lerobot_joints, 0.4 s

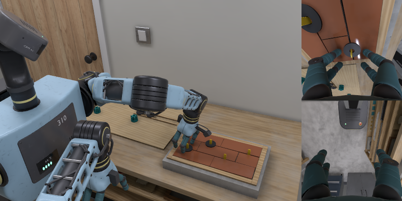R joints 91 23 -80 128 98 -98 15, 284 -21 211, 0 0 -100, 0 100 0, 112, tips 19 -66 131, 19 66 131, -19 66 131, -19 -66 131. L joints 109 -19 125 116 -111 -56 -1, 311 436 70, -22 4 -97, -18 -98 0, 48, tips 19 33 131, 19 -31 131, -19 -31 131, -19 31 131. Torso joints 747. Base. Camera 676 -406 832, -44 73 -52, 88 47 -7
{"right_j1.pos": 91.4, "right_j2.pos": 23.3, "right_j3.pos": -79.5, "right_j4.pos": 127.8, "right_j5.pos": 97.9, "right_j6.pos": -97.9, "right_j7.pos": 15.1, "right_grip.pos": 100, "right_thumb_x.pos": 18.6, "right_thumb_y.pos": -65.8, "right_thumb_z.pos": 131.2, "right_index_x.pos": 18.6, "right_index_y.pos": 65.7, "right_index_z.pos": 131.2, "right_middle_x.pos": -18.6, "right_middle_y.pos": 65.7, "right_middle_z.pos": 131.2, "right_ring_x.pos": -18.6, "right_ring_y.pos": -65.7, "right_ring_z.pos": 131.2, "left_j1.pos": 109.3, "left_j2.pos": -19.0, "left_j3.pos": 124.7, "left_j4.pos": 115.9, "left_j5.pos": -111.1, "left_j6.pos": -55.8, "left_j7.pos": -1.3, "left_grip.pos": 43, "left_thumb_x.pos": 18.6, "left_thumb_y.pos": 32.8, "left_thumb_z.pos": 131.0, "left_index_x.pos": 18.6, "left_index_y.pos": -31.4, "left_index_z.pos": 130.9, "left_middle_x.pos": -18.6, "left_middle_y.pos": -30.7, "left_middle_z.pos": 130.9, "left_ring_x.pos": -18.6, "left_ring_y.pos": 31.1, "left_ring_z.pos": 130.7, "t1.pos": 747.0, "forward.pos": 0.0, "left.pos": 0.0, "turn_left.pos": 0.0}

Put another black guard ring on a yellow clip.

{"right_j1.pos": 91.3, "right_j2.pos": 23.4, "right_j3.pos": -79.7, "right_j4.pos": 127.9, "right_j5.pos": 97.7, "right_j6.pos": -97.8, "right_j7.pos": 15.1, "right_grip.pos": 100, "right_thumb_x.pos": 18.6, "right_thumb_y.pos": -65.8, "right_thumb_z.pos": 131.2, "right_index_x.pos": 18.6, "right_index_y.pos": 65.7, "right_index_z.pos": 131.2, "right_middle_x.pos": -18.6, "right_middle_y.pos": 65.7, "right_middle_z.pos": 131.2, "right_ring_x.pos": -18.6, "right_ring_y.pos": -65.7, "right_ring_z.pos": 131.2, "left_j1.pos": 113.1, "left_j2.pos": -20.6, "left_j3.pos": 122.3, "left_j4.pos": 117.9, "left_j5.pos": -114.8, "left_j6.pos": -58.3, "left_j7.pos": -1.0, "left_grip.pos": 46, "left_thumb_x.pos": 18.6, "left_thumb_y.pos": 33.8, "left_thumb_z.pos": 131.0, "left_index_x.pos": 18.6, "left_index_y.pos": -33.4, "left_index_z.pos": 130.9, "left_middle_x.pos": -18.6, "left_middle_y.pos": -32.7, "left_middle_z.pos": 130.9, "left_ring_x.pos": -18.6, "left_ring_y.pos": 33.1, "left_ring_z.pos": 130.7, "t1.pos": 748.3, "forward.pos": 0.0, "left.pos": 0.0, "turn_left.pos": 0.0}
